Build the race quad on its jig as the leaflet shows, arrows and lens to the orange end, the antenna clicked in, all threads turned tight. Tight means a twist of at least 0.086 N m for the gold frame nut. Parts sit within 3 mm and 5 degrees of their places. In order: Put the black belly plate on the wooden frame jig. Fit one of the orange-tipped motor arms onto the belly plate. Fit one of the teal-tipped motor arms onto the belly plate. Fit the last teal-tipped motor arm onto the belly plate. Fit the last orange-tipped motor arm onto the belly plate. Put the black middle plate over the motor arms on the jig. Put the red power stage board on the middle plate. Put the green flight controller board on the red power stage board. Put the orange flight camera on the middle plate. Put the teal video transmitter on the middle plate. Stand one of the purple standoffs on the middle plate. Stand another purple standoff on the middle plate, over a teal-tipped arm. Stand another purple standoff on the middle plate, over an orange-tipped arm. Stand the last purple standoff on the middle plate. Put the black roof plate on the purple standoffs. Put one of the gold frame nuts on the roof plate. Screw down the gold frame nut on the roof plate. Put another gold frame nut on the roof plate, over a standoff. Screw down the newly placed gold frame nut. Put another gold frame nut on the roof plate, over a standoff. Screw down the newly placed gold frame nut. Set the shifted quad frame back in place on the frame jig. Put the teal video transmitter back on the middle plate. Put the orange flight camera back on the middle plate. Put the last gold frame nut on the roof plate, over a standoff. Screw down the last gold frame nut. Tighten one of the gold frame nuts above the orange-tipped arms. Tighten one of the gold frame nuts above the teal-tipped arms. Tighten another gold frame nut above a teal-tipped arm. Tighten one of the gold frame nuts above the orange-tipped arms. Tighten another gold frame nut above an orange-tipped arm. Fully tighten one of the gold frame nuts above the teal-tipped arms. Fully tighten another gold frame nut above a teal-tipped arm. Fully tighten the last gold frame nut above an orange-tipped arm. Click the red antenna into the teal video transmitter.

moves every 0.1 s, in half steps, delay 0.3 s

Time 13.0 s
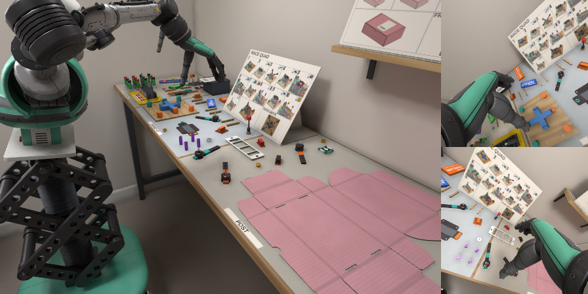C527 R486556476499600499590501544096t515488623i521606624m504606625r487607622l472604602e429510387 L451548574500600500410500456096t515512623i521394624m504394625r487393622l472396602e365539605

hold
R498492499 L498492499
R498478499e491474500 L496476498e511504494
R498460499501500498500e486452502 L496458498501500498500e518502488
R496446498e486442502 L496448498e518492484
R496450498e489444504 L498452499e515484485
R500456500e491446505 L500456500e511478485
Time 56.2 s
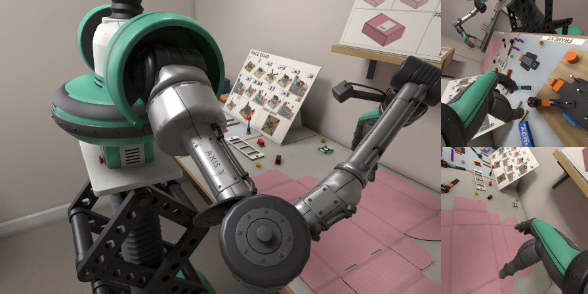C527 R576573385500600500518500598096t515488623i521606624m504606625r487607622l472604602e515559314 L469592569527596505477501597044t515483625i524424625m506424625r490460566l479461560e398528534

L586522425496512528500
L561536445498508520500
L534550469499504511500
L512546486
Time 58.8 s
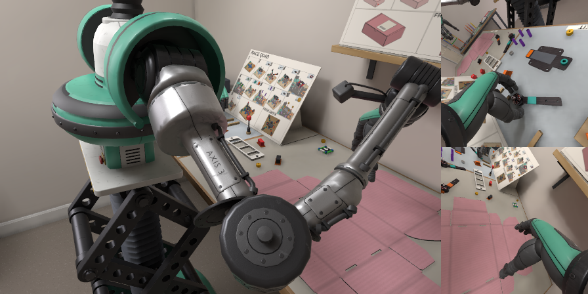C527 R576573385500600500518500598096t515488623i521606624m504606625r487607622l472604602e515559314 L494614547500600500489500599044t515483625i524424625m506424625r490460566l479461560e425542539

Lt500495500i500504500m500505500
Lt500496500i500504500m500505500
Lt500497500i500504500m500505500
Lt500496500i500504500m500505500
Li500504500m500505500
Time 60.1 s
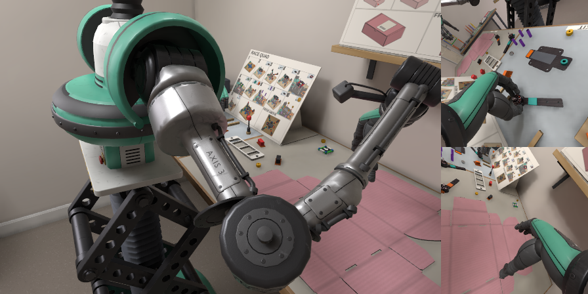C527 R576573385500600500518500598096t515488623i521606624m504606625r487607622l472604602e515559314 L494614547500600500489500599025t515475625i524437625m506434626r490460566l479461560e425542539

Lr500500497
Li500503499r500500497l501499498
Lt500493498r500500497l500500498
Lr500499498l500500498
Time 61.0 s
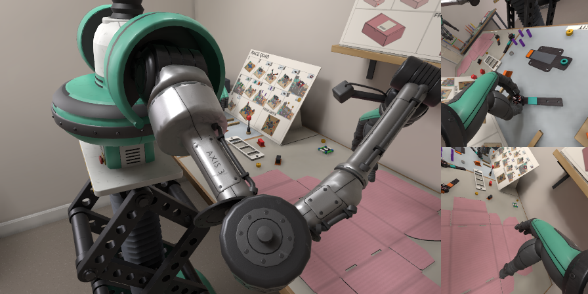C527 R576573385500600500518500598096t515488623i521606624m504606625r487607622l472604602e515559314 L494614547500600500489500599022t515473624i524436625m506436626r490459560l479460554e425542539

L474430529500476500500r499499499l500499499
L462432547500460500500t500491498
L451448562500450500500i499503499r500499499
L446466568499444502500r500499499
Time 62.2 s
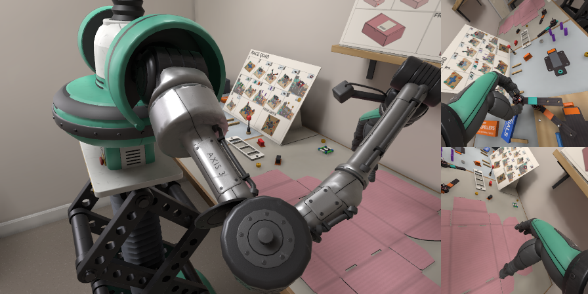C527 R576573385500600500518500598096t515488623i521606624m504606625r487607622l472604602e515560314 L472590576500600500421500561022t515473624i523436625m507436625r490457556l478458551e399528535

L445478570500444500500
L446478568502444501500
L450486564502448501500
L459500553500456500500
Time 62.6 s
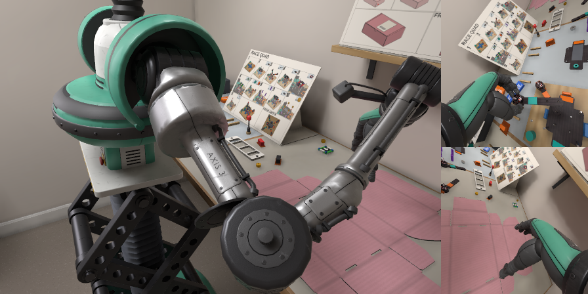C527 R576573385500600500518500598096t515488623i521606624m504606625r487607622l472604602e515560314 L460585591500600500402500521022t515473624i523436625m507436625r490457556l478458551e393525531

L473522535500472500500
L487538518502486501500
L497538505
L497526501500498500500
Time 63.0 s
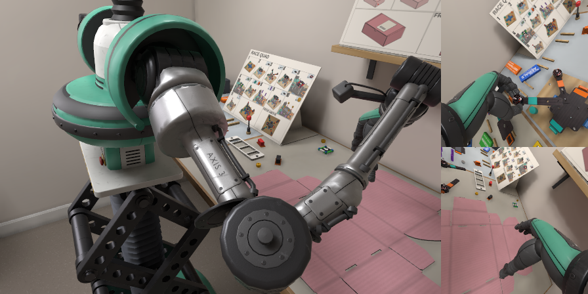C527 R576573385500600500518500598096t515488623i521606624m504606625r487607622l472604602e515560314 L449582605500600500401500483022t515473624i523436625m507436625r490457556l478458551e390523530

L500512500
hold
hold
hold
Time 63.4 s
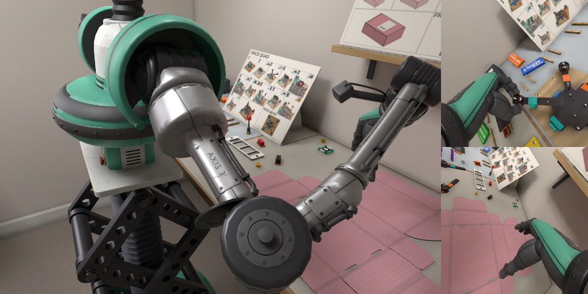C527 R576573385500600500518500598096t515488623i521606624m504606625r487607622l472604602e515560314 L447589607500600500403500477022t515473624i523436625m507436625r490457556l478458551e391524530

L501504498
L502510497t499491498i500503500m499506498
L502514497
L501514498
L500516500
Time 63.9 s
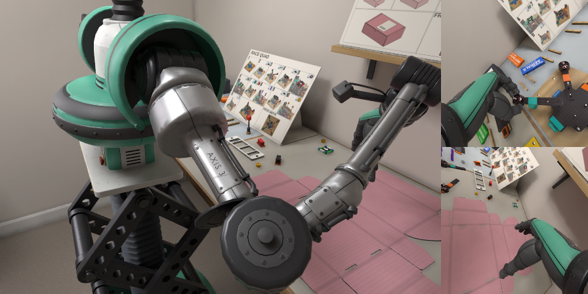C527 R576573385500600500518500598096t515488623i521606624m504606625r487607622l472604602e515559314 L447590607500600500403500477022t515473624i523436625m507436625r490457556l478458551e391524530

L500516500
L500516500
L500514500
hold
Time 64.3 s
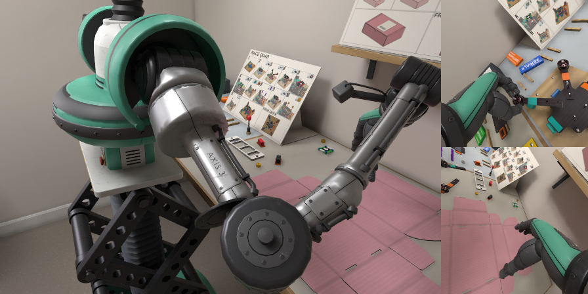C527 R576573385500600500518500598096t515488623i521606624m504606625r487607622l472604602e515559314 L448594607500600500403500477022t514473624i524436625m506436626r490457556l478458551e391525530

hold
Lt502492499i500503499
hold
hold
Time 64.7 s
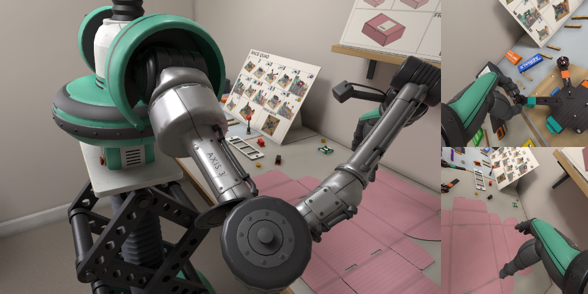C527 R576573385500600500518500598096t515488623i521606624m504606625r487607622l472604602e515559314 L448596607500600500403500477022t514473624i524436626m506436626r490457556l478458551e392525531

L500492500
L500482500t500491498i499505499m500505498
L501478498
L499478497m500507497
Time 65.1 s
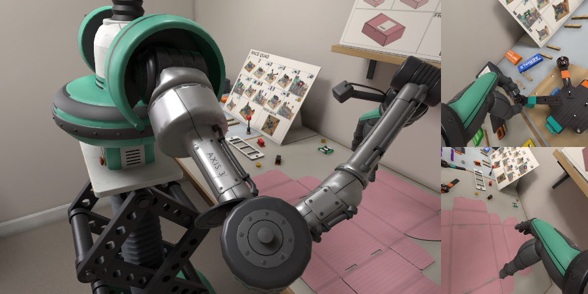C527 R576573385500600500518500598096t515488623i521606624m504606625r487607622l472604602e515559314 L447596607500600500403500477020t515472624i524436625m506438625r490457556l478458551e392525531

hold
hold
L502498501
hold
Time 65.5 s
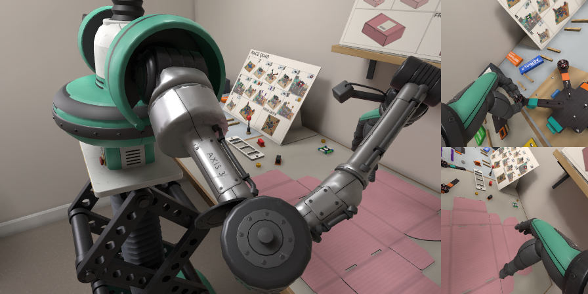C527 R576573385500600500518500598096t515488623i521606624m504606625r487607622l472604602e515559314 L448592606500600500403500477016t516470624i523440624m506437626r490457556l478458551e391524530

L500498500i500502499m500506498
L497498501498496495500t501494499
L496500503498490487500i500501500m500501501r500500499
L494500503497480477500t500504502i500498502m501498503r500503510l501503509
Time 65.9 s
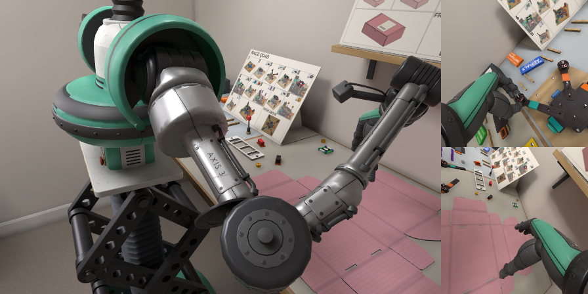C527 R576573385500600500518500598096t515488623i521606624m504606625r487607622l472604602e515559314 L448592607500600500403500477012t515467624i523440625m506441624r490457556l478458551e391524530

L491500504496474470500t499501502i500500502m501501502
L489500503497476473500t499499501i500503501m500503501e475500484
L492502502497482480500t500495500i500506500m500506500e480508486
L497502501499490490500t500495500i500507500m500505500
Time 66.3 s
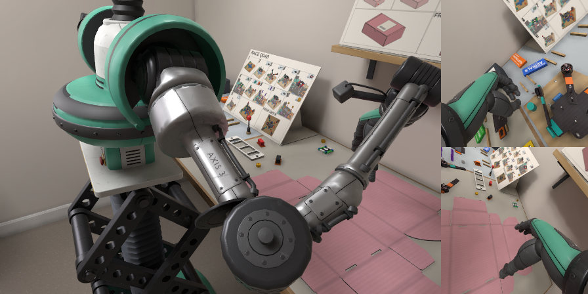C527 R576574385500600500518500598096t515488623i521606624m504606625r487607622l472604602e515559314 L447592607509600499405508469006t516463623i523441625m506444625r490458558l478460553e389524529

Lt500496500i500506499
Lt500499499i500502499
Lt500494498i499504499m500503498r500500499l500499499 E501500
Lt501491497i499505498m499505497r500500497l501500497 E513500
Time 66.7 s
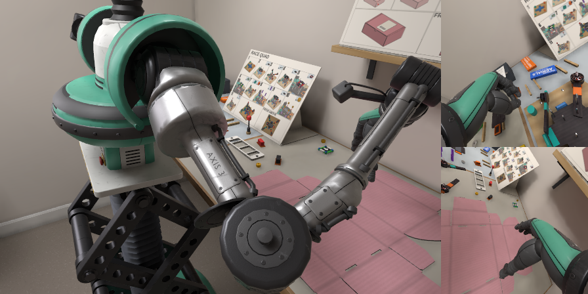C527 R576573385500600500518500598096t515488623i521606624m504606625r487607622l472604602e515559314 L446592607524597500413522457000t515461624i524445626m506448626r490460566l479461560e385524526

Ll501500497 E538502
Lr500500497l501499497 E571503
Li499503499r500500497l501500497 E603505
Lr500500497l500500498 E628506
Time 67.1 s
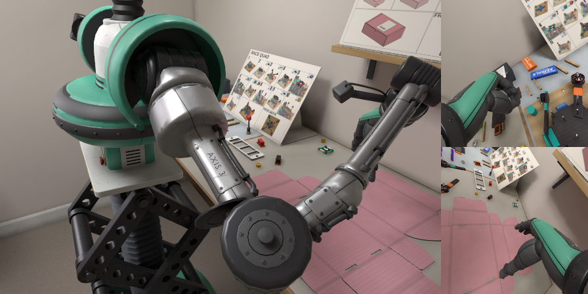C527 R576573385500600500518500598096t515488623i521606624m504606625r487607622l472604602e515559314 L446592607524597500413521456000t515458624i523449625m506450625r490460565l479461559e385524526

Lr500500497l500500498 E640507
Lr500499497l500500498 E640507
Lr500499497l500499498 E625506
Ll500499498 E598505
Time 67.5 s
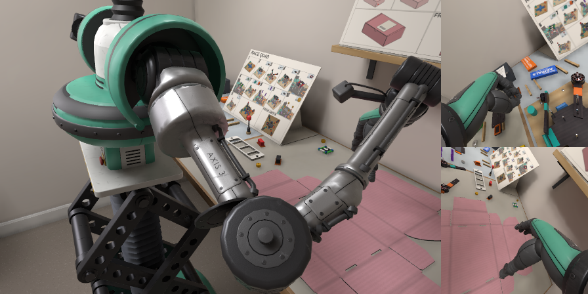C527 R576573385500600500518500598096t515488623i521606624m504606625r487607622l472604602e515559314 L446592607524597500413521456000t515457624i524449625m506450625r490460561l479461555e385524526

Lr500499498 E562503
Ll500499499
Lr500499499l500499499
Lr499498499l500499499
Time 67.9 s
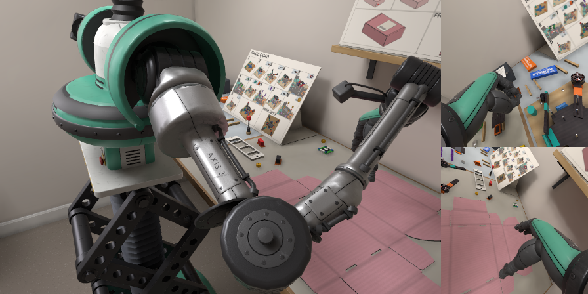C527 R576573385500600500518500598096t515488623i521606624m504606625r487607622l472604602e515559314 L446592607524597500413521456000t515457624i524449625m506450625r490459558l479460552e385524526

hold
hold
hold
hold
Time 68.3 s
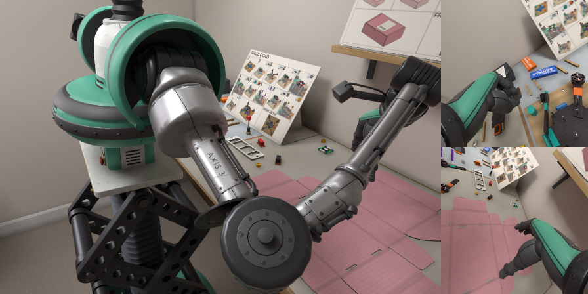C527 R576573385500600500518500598096t515488623i521606624m504606625r487607622l472604602e515559314 L446592607524597500413521456000t515457624i524449625m506450625r490457556l478458551e385524526

E488500
E463499
E429497
E397495
E372493
E359493
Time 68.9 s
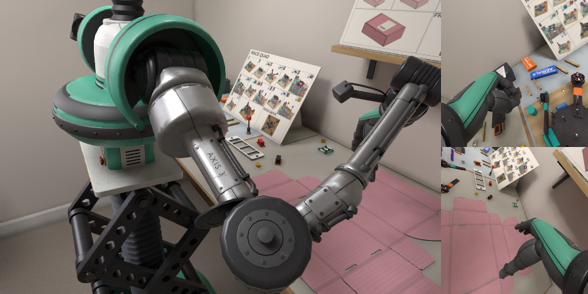C527 R576573385500600500518500598096t515488623i521606624m504606625r487607622l472604602e515559314 L446592607524597500413521456000t515457624i524449625m506450625r490457556l478458551e385524526

E360493
E375494
Lt500494498 E402495
E438497
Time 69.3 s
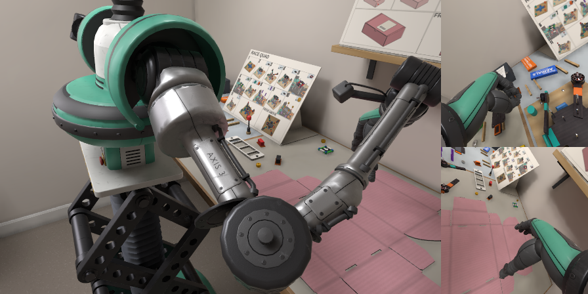C527 R576573385500600500518500598096t515488623i521606624m504606625r487607622l472604602e515559314 L446592607524597500413521456000t515457624i524449625m506450625r490457556l478458551e385524526

hold
hold
hold
hold
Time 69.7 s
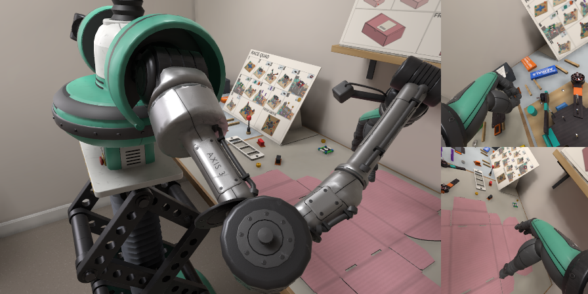C527 R576573385500600500518500598096t515488623i521606624m504606625r487607622l472604602e515559314 L446592607524597500413521456000t515458624i524449625m506450625r490457556l478458551e385524526

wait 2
Lm500503499
Lt500498499i500497501m500504498
Lt500514503i502482504m499511487r500500501
Lt500527504i499465504m499513468r501502503l500501501
Lt498542501i494458499m499506458r500502506l501501503
Lt501536498i493467496m501497468r500502508l501502507
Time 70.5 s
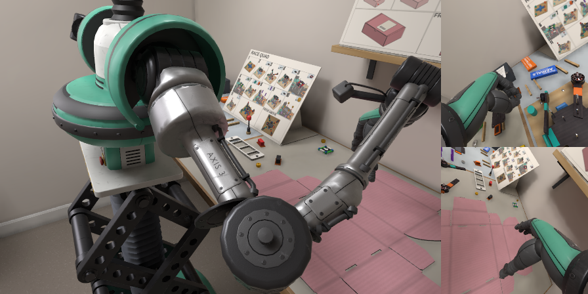C527 R576573385500600500518500598096t515488623i521606624m504606625r487607622l472604602e515559314 L446592607524597500413521456000t515458624i524449625m506450625r490457556l478458551e385524526

Lt501528495i495480495l501501505
Li496488496m501498496r500500504
Lm501498497r500500502l500500502
Li498494498
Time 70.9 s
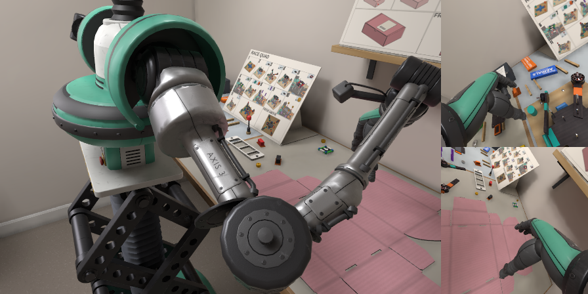C527 R576573385500600500518500598096t515488623i521606624m504606625r487607622l472604602e515559314 L446592607524597500413521456050t514498627i519407628m505460581r490459562l479460554e385524526

Ll500500502
hold
hold
hold
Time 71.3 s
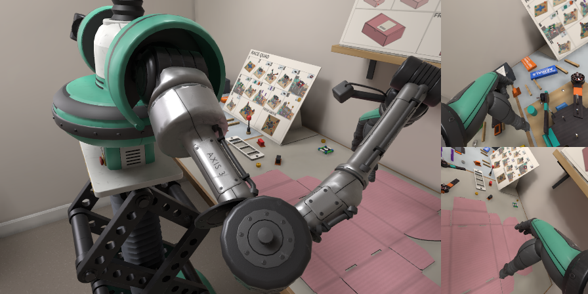C527 R576573385500600500518500598096t515488623i521606624m504606625r487607622l472604602e515559314 L446592607524597500413521456070t515512623i515398625m506457575r490460566l479460558e385524526

L500488500t500493502i500502501l500501500
L501476498t500487502i500507502
L504456493500502500500t500484501i500511501
L510442483499506502500t500488500i500512501
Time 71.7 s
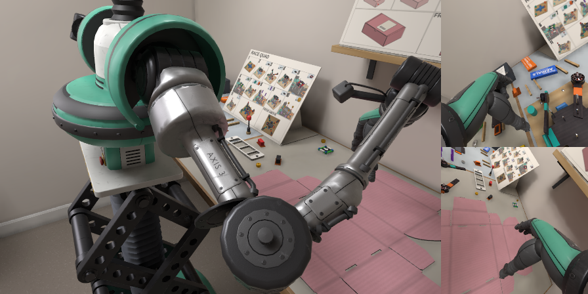C527 R576573385500600500518500598096t515488623i521606624m504606625r487607622l472604602e515559314 L446592607524597500413521456072t515512623i515394624m506457575r490460566l478460559e385524526

L528450451500516504500t500491500i500511500
L548466419502528508500t500489500i500512500
L563478400503536511500t500493500i500511500
L567484393503538511500i500510500
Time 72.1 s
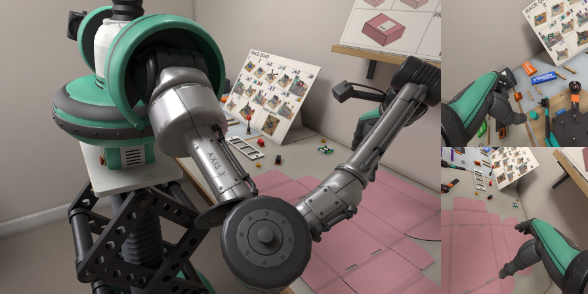C527 R576573385500600500518500598096t515488623i521606624m504606625r487607622l472604602e515559314 L448582605523597499411521459048t516495625i515408626m506457575r490460566l478461559e383522524

L567488391501538510500t500497500i500505500
L567488391503538511500i500503500
L567488393503538511500
L566488392503538511500i500503500m500500499
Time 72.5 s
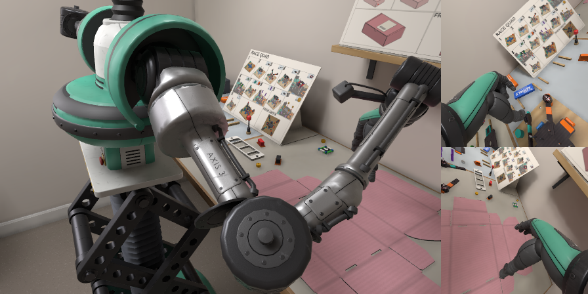C527 R576573385500600500518500598096t515488623i521606624m504606625r487607622l472604602e515559314 L461578583515599496402514484033t516487625i515422626m506457575r490460566l478461559e379518521

L565488394504538509500t500495499i500507499m500500498r500500498l501499499
L562488399505536507500t500499500i500501500m500500499r500500499l501500500
L553490415506530506500t500499500i500498500m500500501r500500501
L540492433504522505500m500500501r500500501
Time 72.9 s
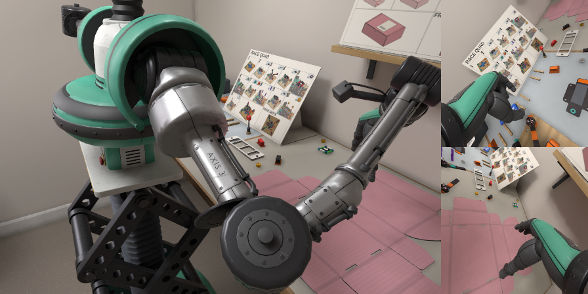C527 R576573385500600500518500598096t515488623i521606624m504606625r487607622l472604602e515559314 L475576560505600496401506512029t515485625i515425626m506457574r490460566l478461559e380517522

L528494454502516504500
L516496472502510501500
L507498488500504500500
hold
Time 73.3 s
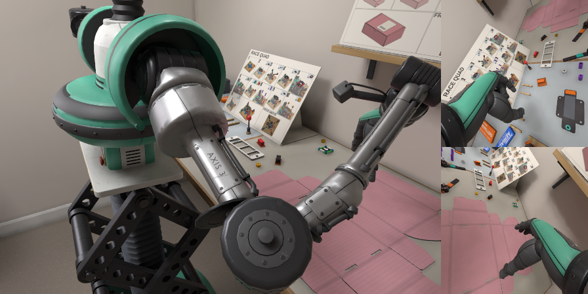C527 R576574385500600500518500598096t515488623i521606624m504606625r487607622l472604602e515559314 L486574543500600500405500532028t515483624i515424625m506457574r490460566l479461559e385519526

hold
hold
B500502500
B499506500
B497513500
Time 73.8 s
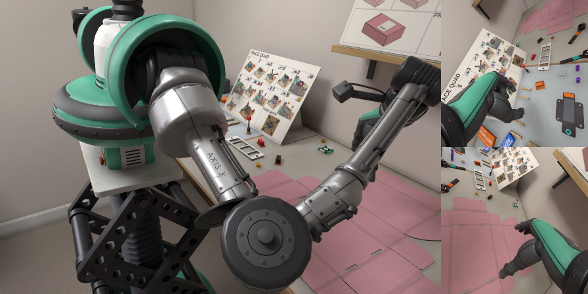C527 R576573385500600500518500598096t515488623i521606624m504606625r487607622l472604602e515559314 L487573541500600500406500535028t515483624i515424625m506457574r490460566l479461559e387519527

B495521500
B493528500
B492533500
B491538500
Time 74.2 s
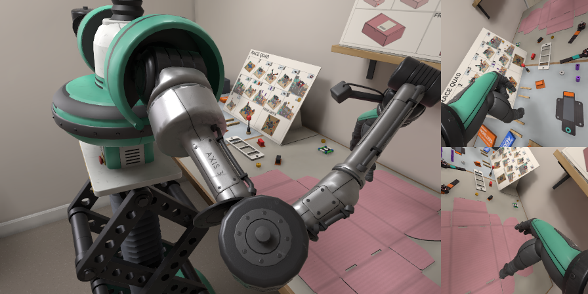C527 R575574386500600500518500598096t515488623i521606624m504606625r487607622l472604602e513559316 L486573542500600500406499535028t516483624i515424625m506457574r490460566l479461559e385519529

B490543501
B489546501
B488549500
B488550500
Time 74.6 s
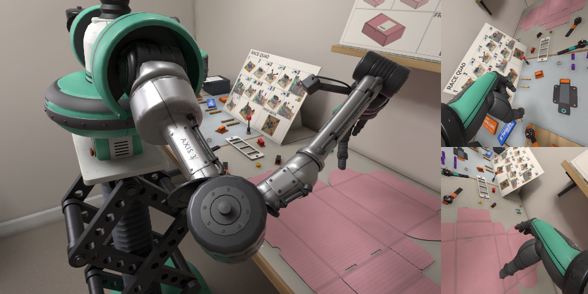C527 R564573397500600500518500598096t515488623i521606624m504606625r487607622l472604602e504559326 L476573553500600500406500535028t516483624i515424625m506457574r490460566l479461559e375519540

B488551500
B488550500
B489549500
B490546501
